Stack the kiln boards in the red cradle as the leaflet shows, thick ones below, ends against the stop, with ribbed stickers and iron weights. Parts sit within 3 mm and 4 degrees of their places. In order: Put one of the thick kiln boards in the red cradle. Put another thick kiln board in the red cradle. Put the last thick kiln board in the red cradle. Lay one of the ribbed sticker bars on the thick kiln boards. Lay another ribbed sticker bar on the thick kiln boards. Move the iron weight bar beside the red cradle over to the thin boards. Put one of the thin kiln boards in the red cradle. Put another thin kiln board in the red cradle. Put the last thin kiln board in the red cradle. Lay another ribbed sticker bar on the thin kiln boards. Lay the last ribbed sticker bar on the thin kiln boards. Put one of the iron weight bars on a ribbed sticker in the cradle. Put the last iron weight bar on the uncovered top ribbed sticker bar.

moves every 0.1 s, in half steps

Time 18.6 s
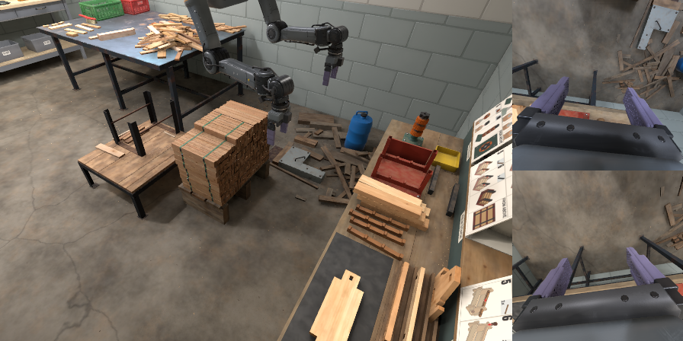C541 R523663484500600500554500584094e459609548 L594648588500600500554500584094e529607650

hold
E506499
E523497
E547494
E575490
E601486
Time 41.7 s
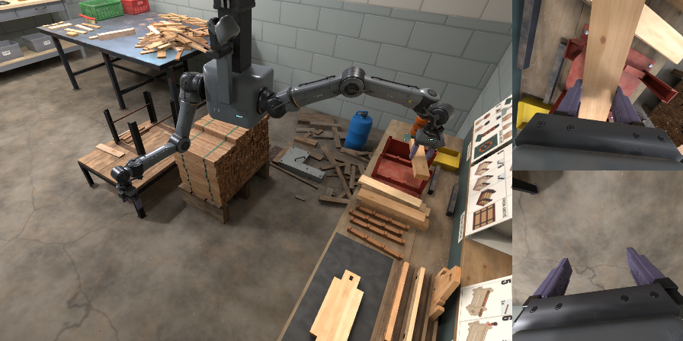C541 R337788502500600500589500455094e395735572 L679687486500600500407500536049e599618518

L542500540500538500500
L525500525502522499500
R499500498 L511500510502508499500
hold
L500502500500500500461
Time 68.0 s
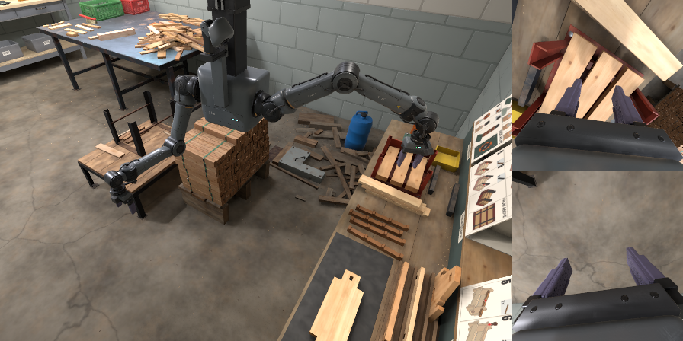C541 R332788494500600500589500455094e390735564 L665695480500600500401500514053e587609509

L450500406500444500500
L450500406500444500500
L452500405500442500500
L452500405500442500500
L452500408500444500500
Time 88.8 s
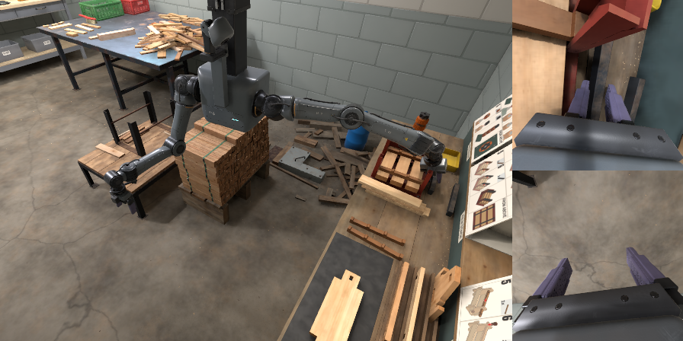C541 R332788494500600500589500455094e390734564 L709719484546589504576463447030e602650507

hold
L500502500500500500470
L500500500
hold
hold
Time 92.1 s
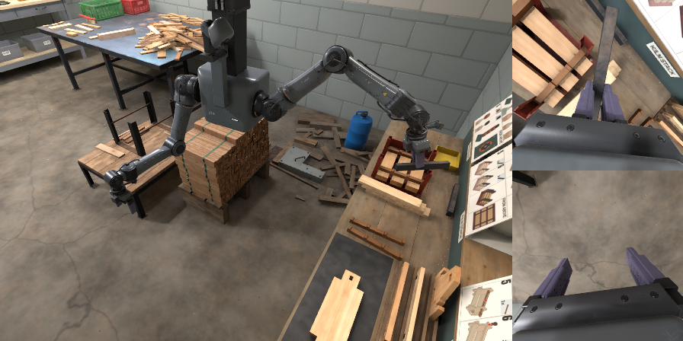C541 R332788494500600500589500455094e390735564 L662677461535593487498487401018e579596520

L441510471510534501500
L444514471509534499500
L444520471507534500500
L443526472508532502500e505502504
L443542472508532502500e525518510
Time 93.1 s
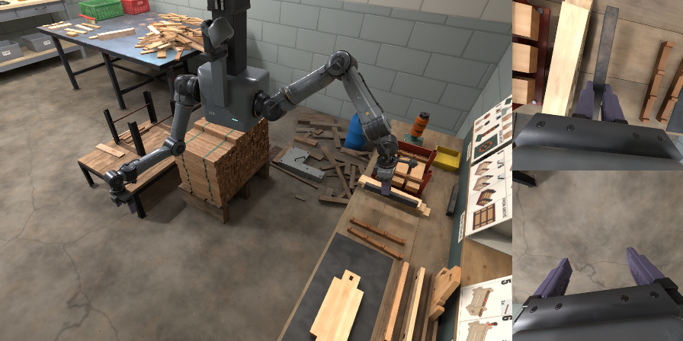C541 R332788494500600500589500455094e390735564 L635704448525596485447500415018e584602518

L499518498
L502500499
L502494499
hold
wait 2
L503492498
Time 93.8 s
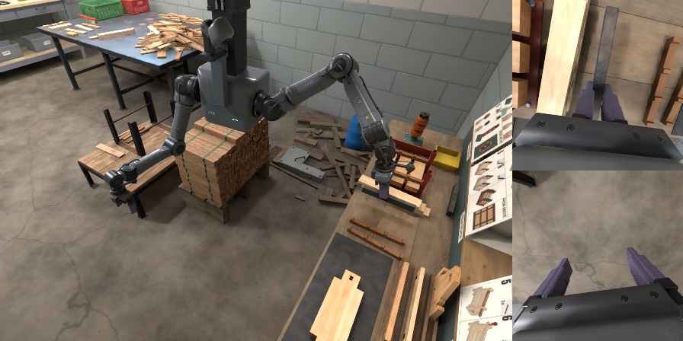C541 R332788494500600500589500455094e390735564 L634707448524596485447500415018e585603517

hold
hold
hold
L502510499
L502526499
L502536499
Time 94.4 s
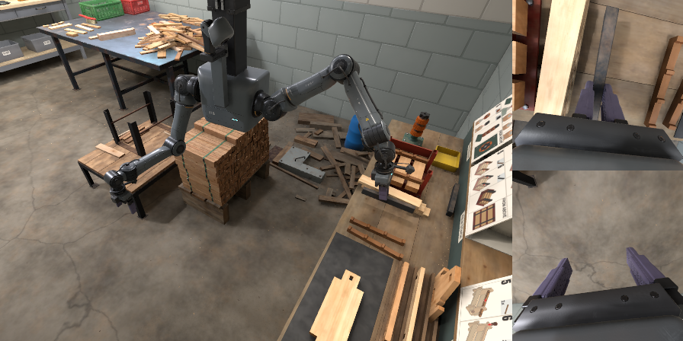C541 R332788494500600500589500455094e390735564 L635710448524596485447500415018e586605517

L502538499
L502532499
L502520499
L502506499
hold
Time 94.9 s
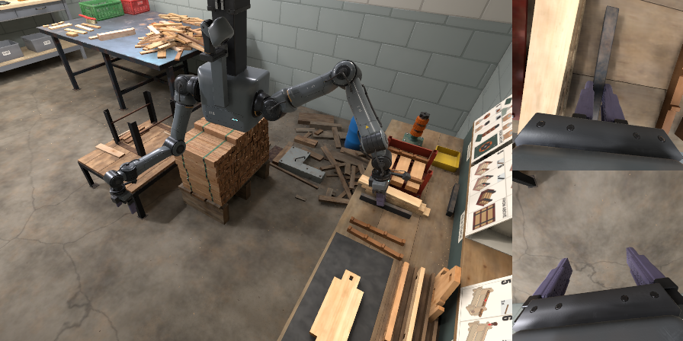C541 R332788494500600500589500455094e390735564 L635718447525596484447500415018e589609515

hold
hold
L502502499500502500515
L502502499500502500512
L500502500
hold
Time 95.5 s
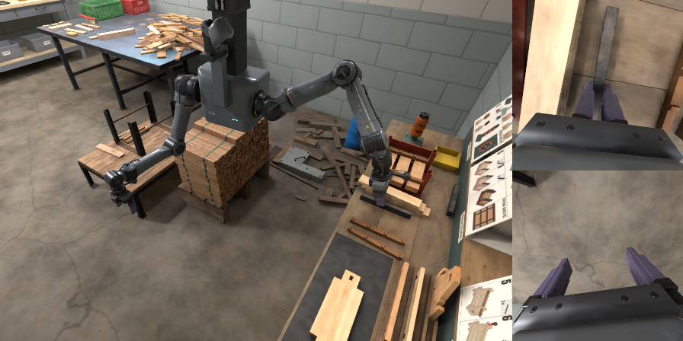C541 R332788494500600500589500455094e390735564 L635718447525596484446500416018e589609515

hold
hold
L497488502
L492464505
L495438508501500502500
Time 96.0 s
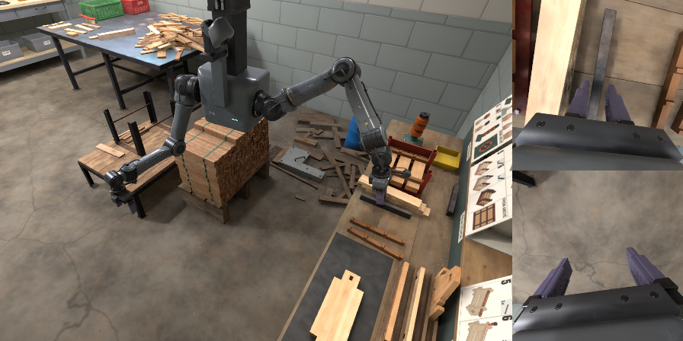C541 R332788494500600500589500455094e390735564 L634713448525596484446500416030e588607516

L510416508505500504500
L530408507508502509500
L553416509510506515500
L572438514513506520500
L588460516517508523500
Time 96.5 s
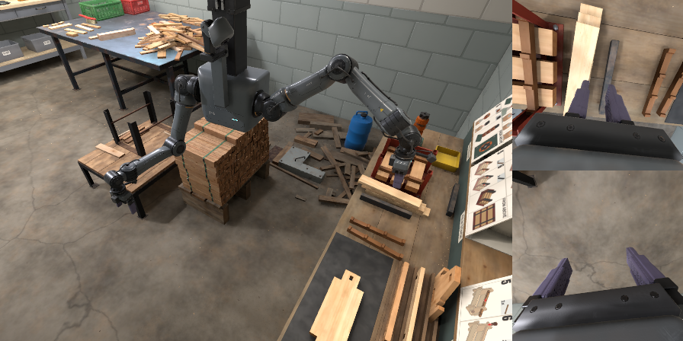C541 R332788494500600500589500455094e390735564 L647693451511599492443500418030e583602514

L581478513517508523540
L561492511512506519540
L539498509506504510540
L515502505504502502540
L503502501502500499533
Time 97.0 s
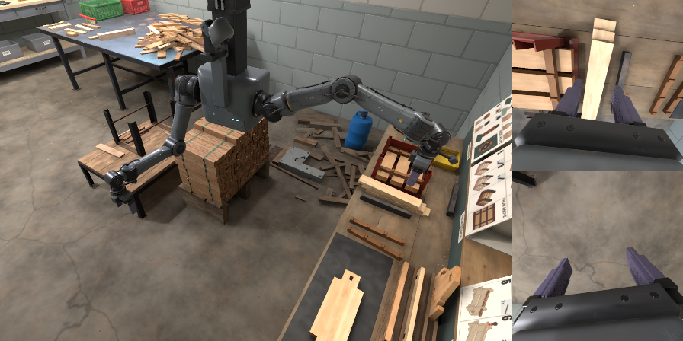C541 R332788494500600500589500455094e390735564 L659691453500600500439500421060e587616499

hold
hold
hold
hold
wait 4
L498500501
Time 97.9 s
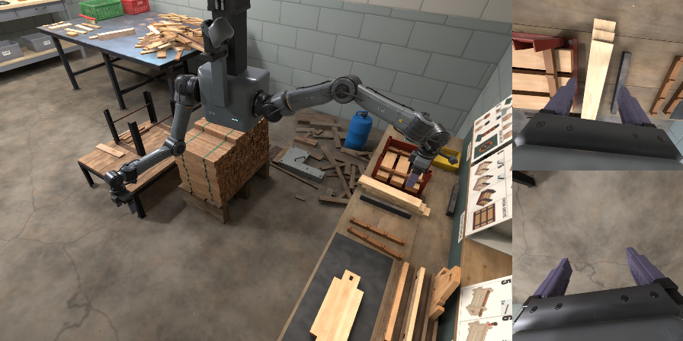C541 R332788494500600500589500455094e390735564 L659691453500600500439500420071e587616499

hold
hold
hold
L482516516
L463532531
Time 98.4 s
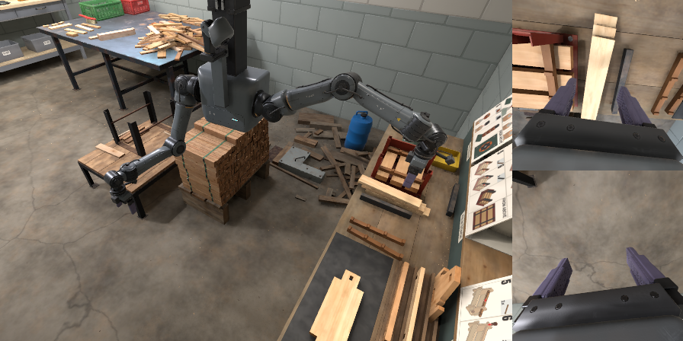C541 R332788493500600500589500455094e390735564 L656693456500600500439500420071e586614501

L452550537
L454564536
L465574527
L479576516
L492562505
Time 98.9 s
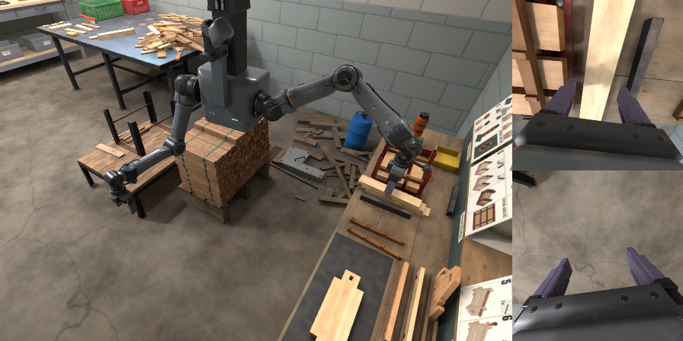C541 R332788494500600500589500455094e390735564 L647712463500600500439500420071e590611512

L498544501
L500522500
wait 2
L500500500500500500460
L500500500500500500460
L500500500500500500460
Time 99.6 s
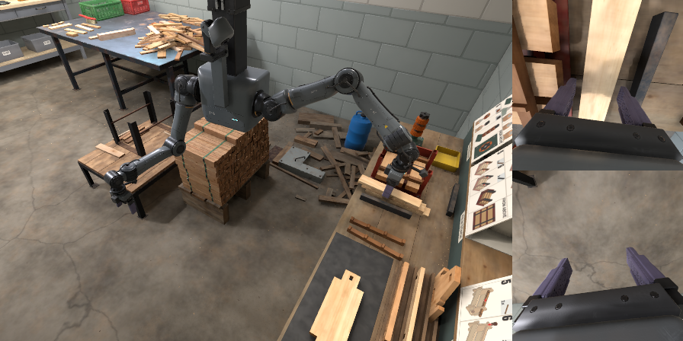C541 R332788494500600500589500455094e390735564 L647716463500600500439500420070e591614511

hold
L500500500500500500460
L500500500500500500490
L500496500500500500490
L500476500500500500490
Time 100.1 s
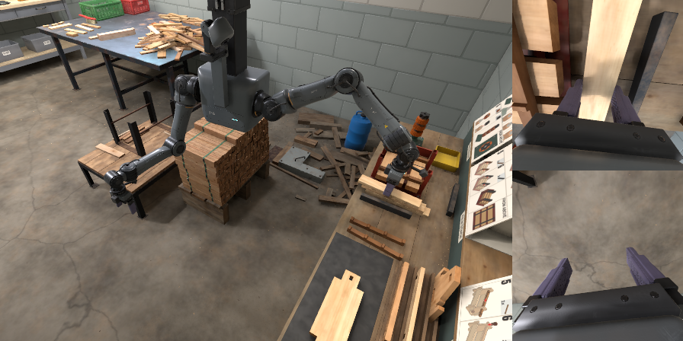C541 R332788494500600500589500455094e390735564 L647715463500600500439500420049e591614511

L502450499
L506424501500502500500
L508406505500508500500
L514400510500516500500
L522406517501524502500
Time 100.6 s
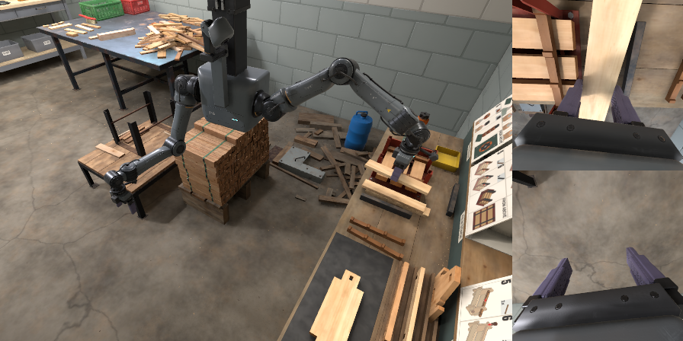C541 R332788494500600500589500455094e390735564 L649692464500600500433500426049e585604512

L535424525501538502500
L545446533500548500500
L549472537500554500500
L551490539500556500500
L549500537500554500500
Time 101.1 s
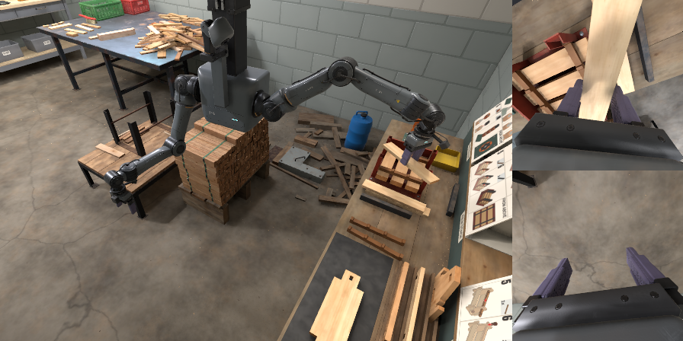C541 R332788494500600500589500455094e390735564 L662682474500600500406500466049e583604511

L549500537500554500500
L551502536500554500500
L551502536499556498500
L549502537499556498500
L551504539500554500500
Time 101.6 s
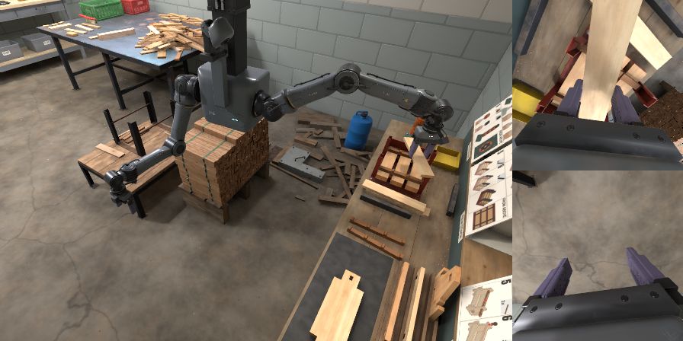C541 R332788494500600500589500455094e390735564 L675683484500600500402500518049e590611513

L549510537500554500500
L548514536500552500500
L537518529500540500500
L522522517500526500500
L511514507500512500500
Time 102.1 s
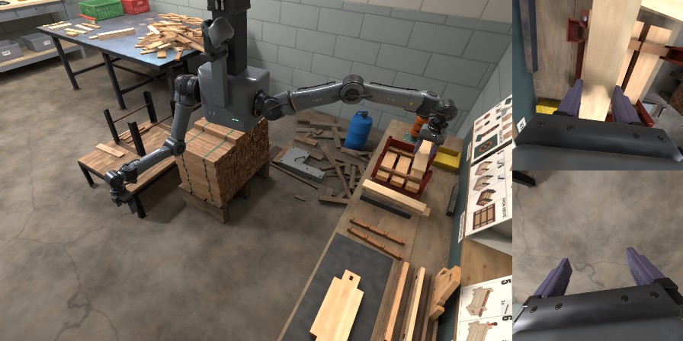C541 R332788494500600500589500455094e390735564 L685687492500600500415500553049e598624516

L506504501500504500500
hold
L500498500
hold
hold
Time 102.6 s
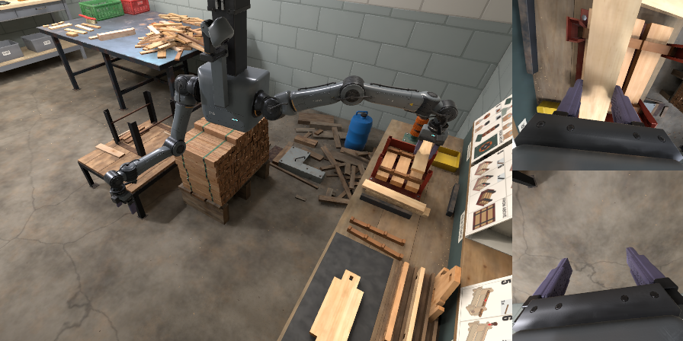C541 R332788494500600500589500455094e390735564 L685688492500600500416500554049e599625516

L506530499
L512560497
L514574496
L517568497
L513548499
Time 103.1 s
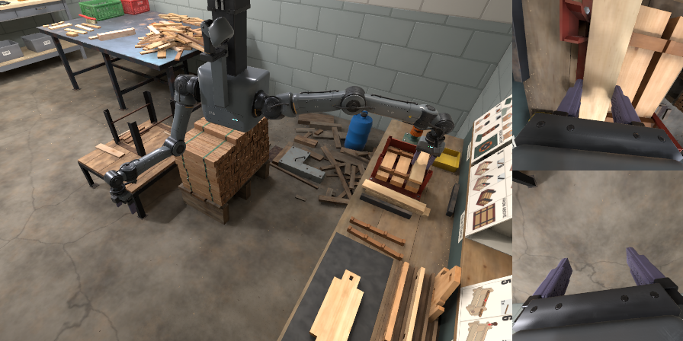C541 R332788494500600500589500455094e390735564 L689703491499600500416499554049e602636515

L508526502
L505508504
hold
L500502500
hold
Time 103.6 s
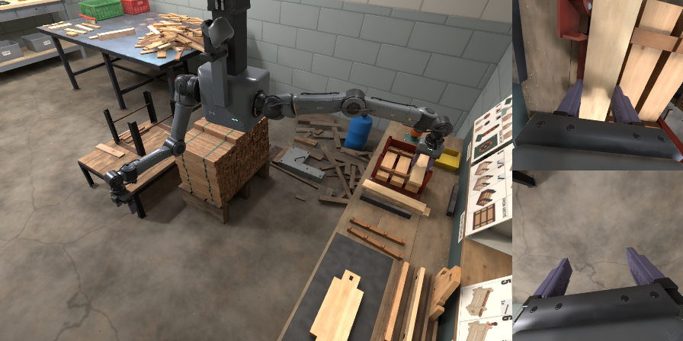C541 R332788494500600500589500455094e390735564 L690705491500600500416500554049e603638515

hold
L500502500500500500514
L500502500500500500513
hold
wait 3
L500496500
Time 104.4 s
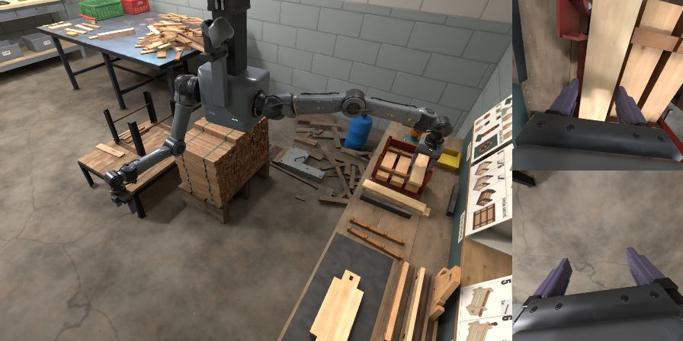C541 R332788494500600500589500455094e390735564 L689706491500600500416500554062e603639515

L499476498500498500500
L497454495500494500500
L488438481500480500500
L478434464500462500500
L470448453500452500500
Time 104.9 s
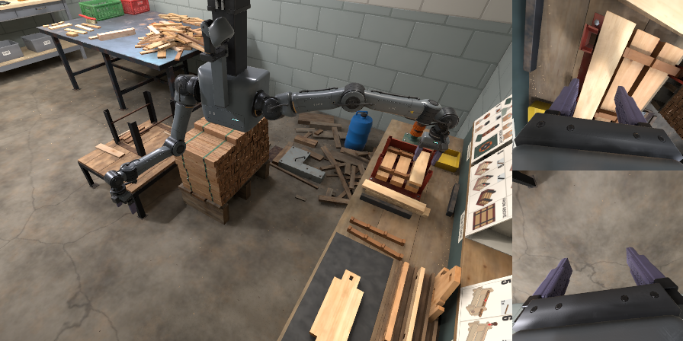C541 R332788494500600500589500455094e390735564 L686692486500600500406500535062e600631513

L467468447500448500500
L467482447500448500500
L468488449500448500500
L468492449500446500500
L468498449498446501500
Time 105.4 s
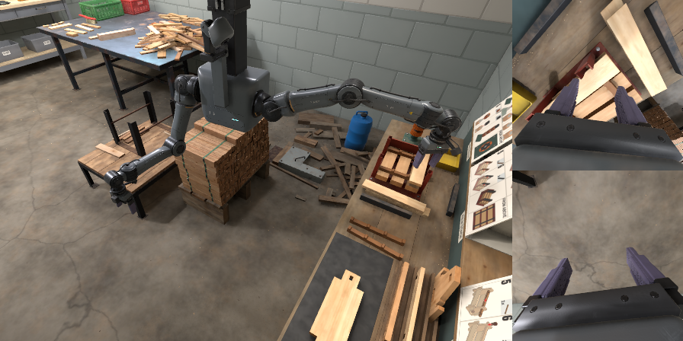C541 R332788494500600500589500455094e390735564 L677688471500600500401500485062e594623506

L468500449498448501500
L468500449500448500500
L468502449500448500500
L468506449500448500500
L468510449500446500500
